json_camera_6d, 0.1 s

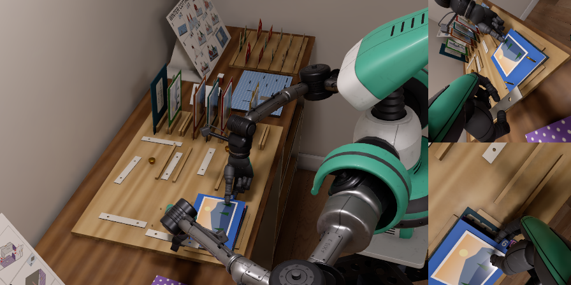R 40 162 1571, -19 97 -16, 18 20 96, 15, tips 14 32 125, 24 62 126, 6 62 126, -10 41 59, -22 40 53. L -89 244 1368, -29 72 63, -27 57 -77, 8, tips 18 -30 107, 18 -62 108, 7 -44 66, -10 -42 59, -21 -41 53. Base. Camera 1923, 0 -80 -60
{"right": {"position": [0.040, 0.162, 1.571], "rotation": [-0.964, -0.158, 0.214, 0.181, 0.199, 0.963], "gripper": 0.015, "thumb": [0.014, 0.032, 0.125], "index": [0.024, 0.062, 0.126], "middle": [0.006, 0.062, 0.126], "ring": [-0.010, 0.041, 0.059], "little": [-0.022, 0.040, 0.053]}, "left": {"position": [-0.089, 0.244, 1.368], "rotation": [0.917, 0.398, -0.029, -0.272, 0.571, -0.775], "gripper": 0.008, "thumb": [0.018, -0.030, 0.107], "index": [0.018, -0.062, 0.108], "middle": [0.007, -0.044, 0.066], "ring": [-0.010, -0.042, 0.059], "little": [-0.021, -0.041, 0.053]}, "base": [0.000, 0.000, 0.000]}

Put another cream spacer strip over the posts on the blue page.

{"right": {"position": [0.047, 0.143, 1.588], "rotation": [-0.962, -0.160, 0.221, 0.195, 0.165, 0.967], "gripper": 0.015, "thumb": [0.015, 0.031, 0.125], "index": [0.024, 0.062, 0.126], "middle": [0.006, 0.062, 0.125], "ring": [-0.010, 0.040, 0.065], "little": [-0.021, 0.039, 0.059]}, "left": {"position": [-0.077, 0.242, 1.378], "rotation": [0.919, 0.393, -0.023, -0.263, 0.572, -0.777], "gripper": 0.000, "thumb": [0.018, -0.032, 0.106], "index": [0.019, -0.058, 0.106], "middle": [0.007, -0.044, 0.066], "ring": [-0.010, -0.042, 0.058], "little": [-0.022, -0.041, 0.053]}, "base": [0.000, 0.000, 0.000]}
